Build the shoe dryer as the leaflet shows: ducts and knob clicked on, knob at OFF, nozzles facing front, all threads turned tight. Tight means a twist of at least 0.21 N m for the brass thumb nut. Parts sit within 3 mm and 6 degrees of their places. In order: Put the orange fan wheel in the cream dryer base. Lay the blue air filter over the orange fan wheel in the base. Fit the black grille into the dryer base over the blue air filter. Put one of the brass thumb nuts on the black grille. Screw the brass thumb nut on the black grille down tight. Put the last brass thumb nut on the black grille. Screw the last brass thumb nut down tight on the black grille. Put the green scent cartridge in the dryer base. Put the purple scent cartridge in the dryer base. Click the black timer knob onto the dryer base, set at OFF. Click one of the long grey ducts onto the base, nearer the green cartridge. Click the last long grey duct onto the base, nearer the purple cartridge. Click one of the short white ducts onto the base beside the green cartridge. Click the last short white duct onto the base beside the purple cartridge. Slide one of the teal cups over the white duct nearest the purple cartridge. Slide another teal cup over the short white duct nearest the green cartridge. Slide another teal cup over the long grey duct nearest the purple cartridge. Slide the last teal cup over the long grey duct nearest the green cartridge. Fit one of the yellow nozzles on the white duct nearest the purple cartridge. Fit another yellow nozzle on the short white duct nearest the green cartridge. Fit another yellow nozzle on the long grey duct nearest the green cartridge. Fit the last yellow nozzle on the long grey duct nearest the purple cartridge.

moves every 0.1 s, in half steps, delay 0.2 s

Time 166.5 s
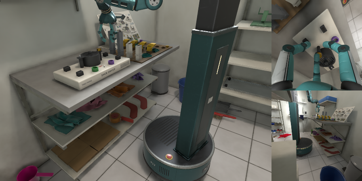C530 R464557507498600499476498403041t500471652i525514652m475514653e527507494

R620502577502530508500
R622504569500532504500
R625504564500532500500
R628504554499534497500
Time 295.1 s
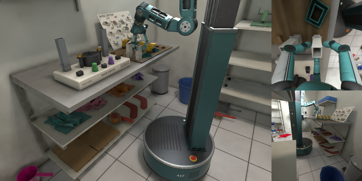C530 R505576524500600500539500408037t500475653i525514653m477513653e568535477

Rt500512493i484491491m515491491
Rt500523486i471483480m528484480
Rt500526484i468481477m531482477
Rt500529482i465480473m533481474
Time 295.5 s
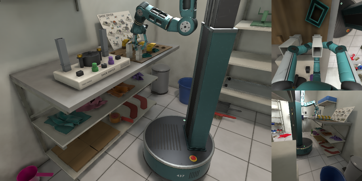C530 R505576524500600500539500408027t500479653i520512653m482511653e568535477

Rt500531481i463478471m535480473
Ri462478470m535480472
R500496500
R500478500
R498454501
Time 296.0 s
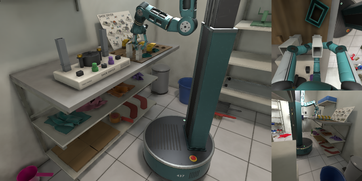C530 R505576524500600500539500408025t500480652i520511652m483510651e568535477

R496428499
R491414490
R470416467
R444426439
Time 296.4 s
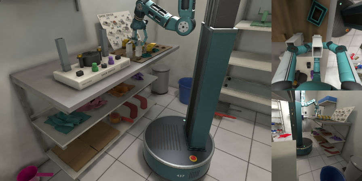C530 R505566524499600500539500408025t500480652i520511652m483510651e565536479

R423454417
R414480405
R410492400
R408494401498498501500
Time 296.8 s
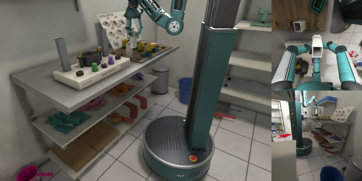C530 R494552513499600501539501408025t500480652i520511652m483510651e551536484

R408494405499496502500
R406494408499496504500
R408494405
R409494403
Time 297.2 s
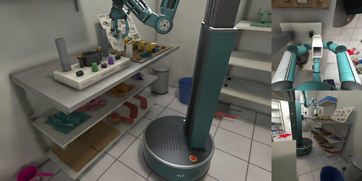C530 R475550492499600501541501409025t500480652i520511652m483510651e534533481

R412496400498500499500
R416496399497502497500
R416496399
R413496402t500531480i463477469m534480473
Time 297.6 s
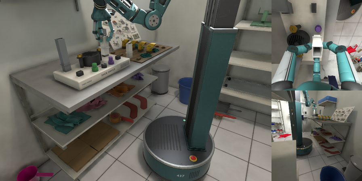C530 R456549471499600501541501409025t500480652i520511652m483510651e518525471

R414498405i463477469
R420502414i463477470
R444522439i463477470
R470538467i463477470
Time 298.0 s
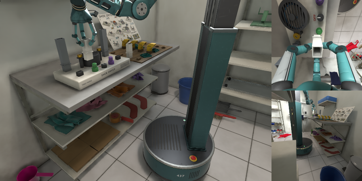C530 R438549450501600500540500409025t500481652i520511652m483510651e502511459

R489530489i463477470
Ri463477470
Ri463477470m534480474
R500500500500498500500i463477470
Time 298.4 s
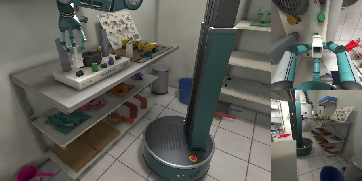C530 R430554441501600500541500409025t500481652i520511652m483510651e496502453

Ri463477470
Ri463477470
R498502501i463476470
R496510501501500498500i463476470
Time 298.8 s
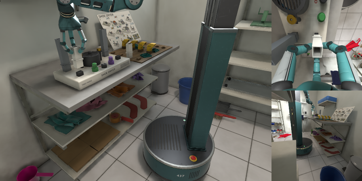C530 R430554441500600500541500409025t500481652i520511652m483510651e496502453

R494520500505498495500i463476470
R494526500i463476470
R498530499i463476470
R499526498i463476470
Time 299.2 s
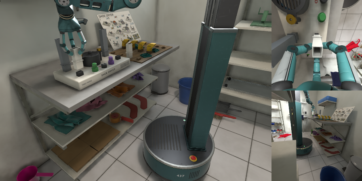C530 R429556441502600501542500409025t500481652i520511652m483510651e494500453

R502518499i463476470
R500508500i463476469
Ri463476469
Ri463476469
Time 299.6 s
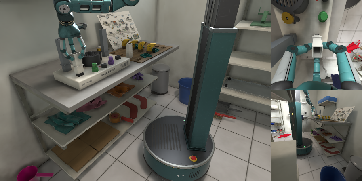C530 R428562441503600502542501409025t500481652i520511652m483510651e494499452

Ri463476469
R502502501i463476469
R502512501i463476469
R500524500i463476469
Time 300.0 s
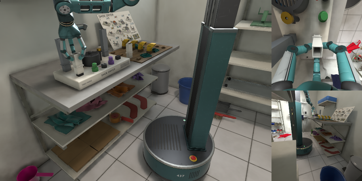C530 R428562441503600502542501409025t500481652i520511652m483510651e494499452

R500526500i463476469
R500522500i463476469
R502524501i463476469
R502528501i463476470
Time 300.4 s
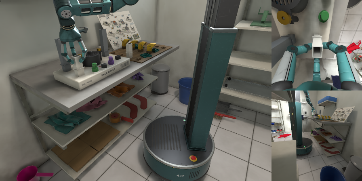C530 R428566441502600502542501409025t500481652i520511652m483510651e493498452

R501528502t500530481i463478471m535480472
R501528502
hold
hold
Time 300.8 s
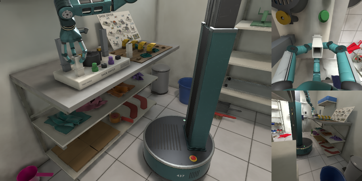C530 R429566441502600502542501409024t500481651i520511652m483510651e492496451

R501516502
R501508502
R501502502
R501496502
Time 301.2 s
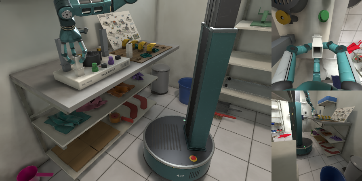C530 R428566441502600502542501409024t500481651i520511652m484509650e492496452

R501492502
R501490502
hold
hold
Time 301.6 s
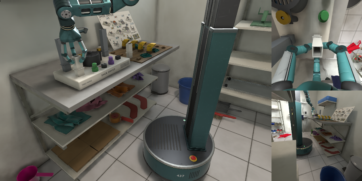C530 R429566441503600502542501409024t500481651i520511652m484509650e493498452

Rt500524487i470483480m527484481
Rt500508496i489493495m510494495
Rt500499500i500500501m500500501
Rt500499500i501500500m499500500
Rt500499499i501500499m499501499
Rt500498500i500500499m499501499
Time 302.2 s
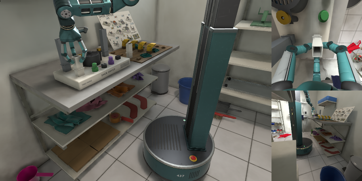C530 R428565441503600502542501409027t500479652i521512653m483510651e494498452

Rt500494500i503502499m495503500
Rt500492500i506503499m492505500
Rt500493501i506504500m493504501
Ri503502500
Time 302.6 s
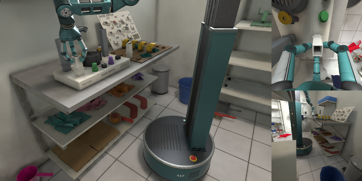C530 R428564441502600502542501409033t500476652i524514653m480512651e493498452

Ri500500501m498501501
Rt500499500i499499500
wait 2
R500478500
R501454502
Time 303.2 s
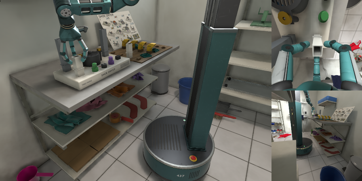C530 R429565441503600502542501409047t500468652i528516652m473516652e493498452

R504438507
R514436519
R532458549
R551486579
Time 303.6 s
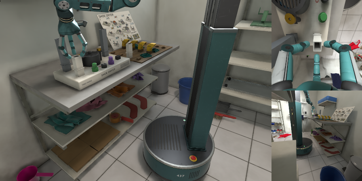C530 R429557441502600502542501409047t500468652i528516652m473516652e494500453

R563504601500502500500
R567508608
R570510609
R570510609499500498500
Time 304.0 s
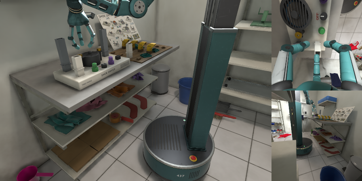C530 R438551456501600502542501409047t500468652i528516652m473516652e503513462

R570512609
R570512609500502500500
R569510608
R569510608
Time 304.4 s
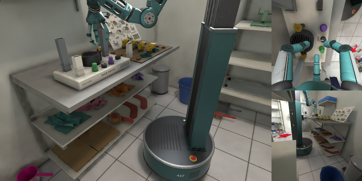C530 R453553479502600501541500409047t500468652i528516652m473516652e517525475

R569510608
R567510608500502500500
R567510608
R569510608
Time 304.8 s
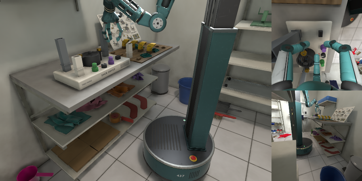C530 R468555503501600500541500409047t500468652i528516652m473516652e531532484

R566510604
R562514597501500502500
R546528570
R525542539
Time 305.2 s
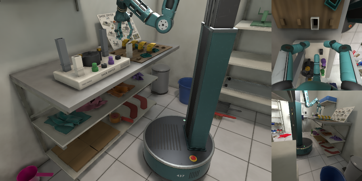C530 R482557526501600499540499408047t500468652i528516652m473516652e541534489

R509534516
hold
hold
hold
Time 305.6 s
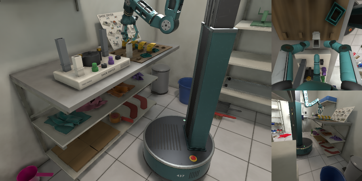C530 R489564536500600499540499408047t500468652i528516652m473516652e547535490

R498522501
R498546501502502499500
R498562501
R500564500
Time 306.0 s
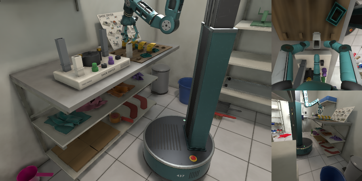C530 R489566536500600500540500408047t500468652i528516652m473516652e547535489

R500556500
R502542499
R500524500
hold
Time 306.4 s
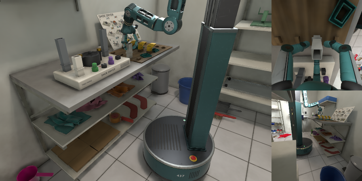C530 R488579536501600500539500408047t500468652i528516652m473516652e550536487

hold
hold
hold
Rt500502500i498499500m502499500
Rt500508500i493496500m507496500
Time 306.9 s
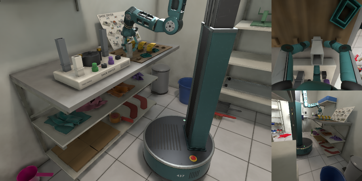C530 R488582536500600500539500408047t500468652i528516652m473516652e551536487

Rt500512500i490494500m510494500
Rt500512500i490494500m510494500
Rt500503499i495497498m505497498
Rt500513493i481489489m519489489
Rt500525484i468482476m532482476
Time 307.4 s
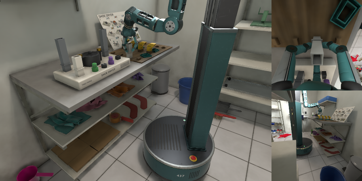C530 R488582536500600501539500408030t500478653i521512653m480512653e551536487

Rt500530481i464479471m535480471
Ri465480472m534480473
Rm533481475
Rt500528483
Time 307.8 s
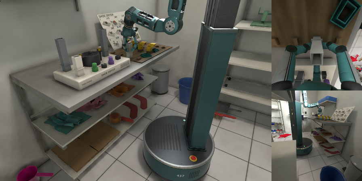C530 R488582536500600500539500408025t500479651i519511651m483510650e551536487

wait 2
R500478500
R500454500
R499434496
R494426485
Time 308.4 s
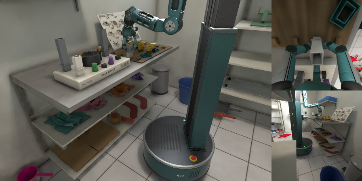C530 R489580536500600500539500408025t500479651i519511651m483510650e551536487

R477430453
R461442419498498501500
R453456399
R449464392499498498500
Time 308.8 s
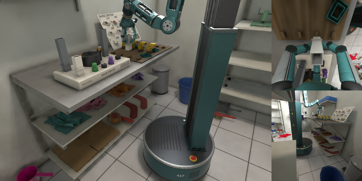C530 R486566532500600501539501408025t500479651i519511651m483510650e547535488

R450470393
R455478404i466479473m532481476
R467504434i466479473
R482528464498498501500i466478473
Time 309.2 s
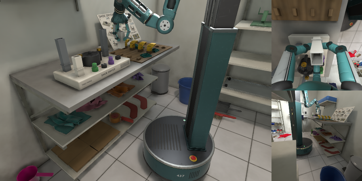C530 R476557510500600501540501409025t500479651i519511651m483510650e539534485

R494526485i466478472
Ri466478472
Ri466478472
Ri466478472
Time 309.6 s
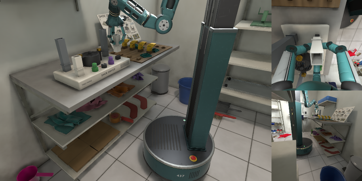C530 R472560500500600501541500409025t500479651i519511651m483510650e537534483

R499502498i466478472
R499512496503502497500i466478472
R498522494507504494500i466478472
R497528497i466478472
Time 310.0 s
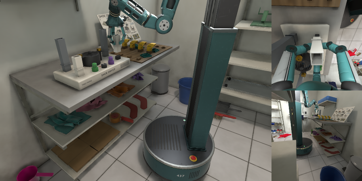C530 R472560500500600500541500409025t500479651i519511651m483510650e537534483

R498528499i466478472
R500524500i466478472
R502518499i466478472
R502510499i466478472
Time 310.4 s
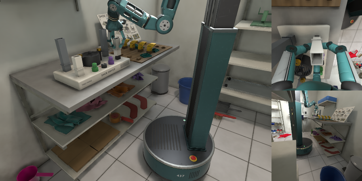C530 R471566499503600503539502408025t500479651i519511651m483510650e538534483

R500504500i466478472
Ri466477472
Ri466477472m532481477
R500502500i466477472m531481477
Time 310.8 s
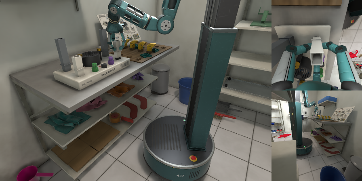C530 R471568499503600503540502408025t500479651i519511651m483510650e539534483

R500512500i466477472m531481477
R500524500i466477472m532481477
R500526500i466477472m531481477
R500520500i466477472m531481477
R502524499i466477472m531481477
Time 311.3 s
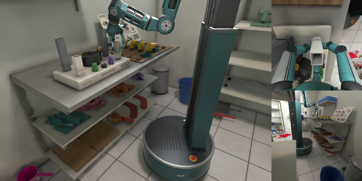C530 R471571499503600503540502408025t500479651i519511651m483510650e540534483

R500530500i467477472m531481477
R500528500i465480474m533481475
hold
hold
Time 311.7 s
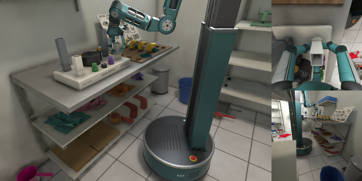C530 R471572499501600504540503408024t500479650i519511650m483510650e540534483

R501516502
R501506502
R501500502
R501496502
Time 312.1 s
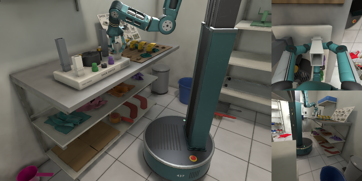C530 R471573499502600504540503408024t500479650i519511650m484509649e540534483

R501492502
R501490502
hold
hold
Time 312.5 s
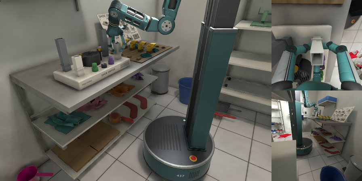C530 R471572499503600503540502408024t500479651i519511651m484509650e540534483

Rt500515493i480489489m518490490
Rt500500499i499500500m501500500
Rt500499500i501500500m499500500
Rt500499499i501500499m499500499
Rt500499500i501500499m499500499
Rt500498500i501501499m499501499
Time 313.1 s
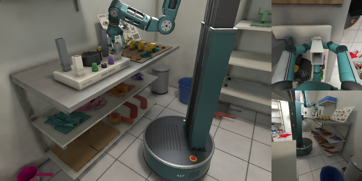C530 R471571499503600503540502408028t500477651i521512652m482510651e540534483

Rt500493501i505503500m494504501
Rt500493501i506503501m491505502
Rt500495501m493504502
Ri502501501
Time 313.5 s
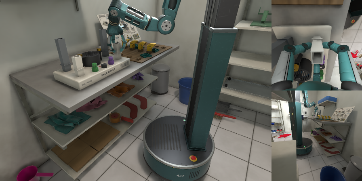C530 R471571499503600503540502408035t500474651i523513651m479512650e540534483

hold
hold
R500476500t500493500i505503500m495503500
R500450500t500488500i510506500m490506500
